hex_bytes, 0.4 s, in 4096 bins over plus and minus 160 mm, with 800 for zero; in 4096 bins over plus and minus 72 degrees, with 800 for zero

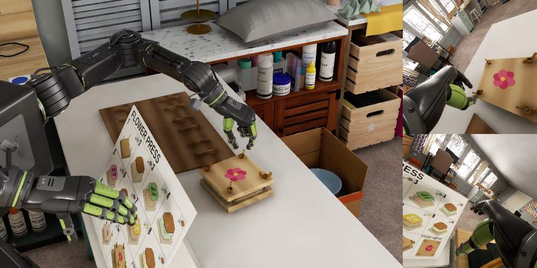R -193 603 667, 42 91 3, 90 -42 7, 96, tips 15 -12 123, 21 106 124, 4 107 125, -13 107 122, -28 105 102. L 82 784 1163, 9 100 -2, -96 9 26, 10, tips 15 -29 124, 15 -64 125, 6 -43 74, -10 -40 66, -21 -39 60. Base. Camera 870, -2 54 84, 100 4 0

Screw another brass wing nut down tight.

8008008008008008000008008008008008008008008008008008008008008008007E67F97FD81B81E979E6A800800800800800800800800800800800800800800800800800800
